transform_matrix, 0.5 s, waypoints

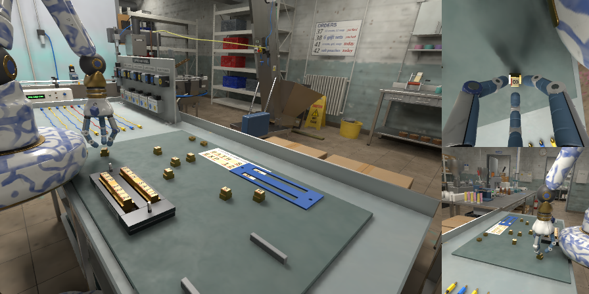R 314 134 59, -3 -10 -99, -64 77 -6, 29, tips 0 -22 146, 20 12 147, -19 11 146. Base. Camera 123 -698 346, 61 71 -35, 76 -64 4
matrix: -0.770 -0.637 -0.033 0.314 -0.632 0.769 -0.100 0.134 0.089 -0.056 -0.994 0.059; gripper: 0.029; thumb: 0.000 -0.022 0.146; index: 0.020 0.012 0.147; middle: -0.019 0.011 0.146
base: 0.000 0.000 0.000

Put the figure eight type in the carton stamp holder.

matrix: -0.767 -0.641 -0.032 0.315 -0.635 0.766 -0.101 0.137 0.089 -0.057 -0.994 0.039; gripper: 0.020; thumb: 0.000 -0.018 0.147; index: 0.015 0.009 0.147; middle: -0.015 0.009 0.147
